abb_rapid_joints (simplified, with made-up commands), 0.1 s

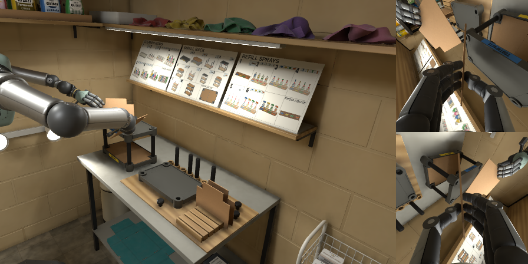R joints 63 79 -82 114 -17 18 33, 551 -212 1136, 45 78 -43, -30 59 75, 0, tips 0 -8 145, 23 8 146, 0 8 146, -23 8 146. L joints 61 68 -78 115 -16 6 37, 588 134 1149, 51 -77 -39, 29 57 -77, 0, tips 0 10 145, 23 -7 146, 0 -6 146, -23 -5 146. Torso joints 879. Base. Camera -93 -1310 1619, 68 64 -37, 70 -71 6
T_ROB_R: MoveAbsJ [63.4,79.4,-82.1,114.3,-17.3,18.0,32.9], v10, fine, tool0;
T_ROB_R: g_MoveTo 0.0;
T_ROB_R: Set_thumb [0.0,-7.9,144.8];
T_ROB_R: Set_index [23.0,8.5,145.7];
T_ROB_R: Set_middle [0.0,7.7,145.9];
T_ROB_R: Set_ring [-23.0,7.6,146.1];
T_ROB_L: MoveAbsJ [61.5,68.5,-78.4,114.6,-15.6,5.6,37.0], v10, fine, tool0;
T_ROB_L: g_MoveTo 0.0;
T_ROB_L: Set_thumb [0.0,10.4,144.9];
T_ROB_L: Set_index [23.0,-6.6,146.0];
T_ROB_L: Set_middle [0.0,-5.5,146.4];
T_ROB_L: Set_ring [-23.0,-5.2,146.2];
Set_torso [879.0];
Set_base [0.0,0.0,0.0];

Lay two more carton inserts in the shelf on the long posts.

T_ROB_R: MoveAbsJ [60.4,73.7,-83.6,116.0,-8.3,7.3,45.2], v300, fine, tool0;
T_ROB_R: Set_thumb [0.0,2.7,140.4];
T_ROB_R: Set_index [23.0,-1.0,141.2];
T_ROB_R: Set_middle [0.0,-6.0,138.4];
T_ROB_R: Set_ring [-23.0,-1.4,141.9];
T_ROB_L: MoveAbsJ [55.7,69.7,-77.6,112.9,-6.9,5.6,44.9], v300, fine, tool0;
T_ROB_L: Set_thumb [0.0,-0.3,141.0];
T_ROB_L: Set_index [23.0,1.6,142.3];
T_ROB_L: Set_middle [0.0,7.1,139.6];
T_ROB_L: Set_ring [-23.0,3.3,141.9];
Set_base [0.0,-0.1,0.0];
